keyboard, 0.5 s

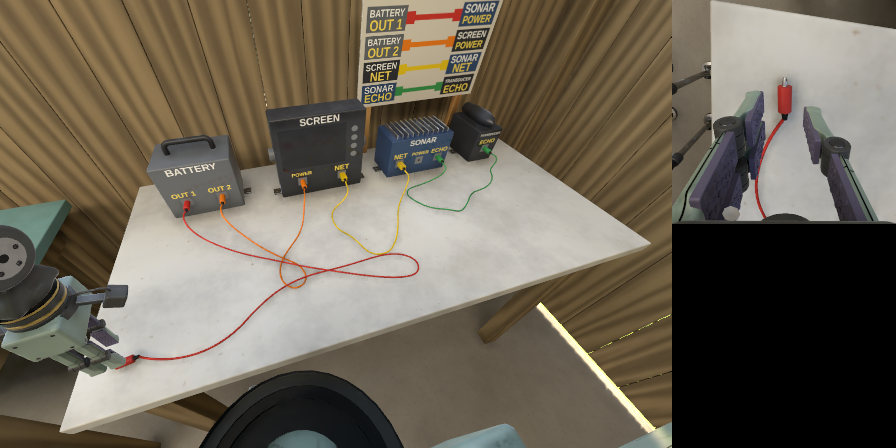R -377 454 146, -6 100 -3, -42 0 91, 32. Base. Head -17 47. Camera 1322, 0 73 69, 100 0 0

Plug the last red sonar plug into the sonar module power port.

> d10 f40 w4
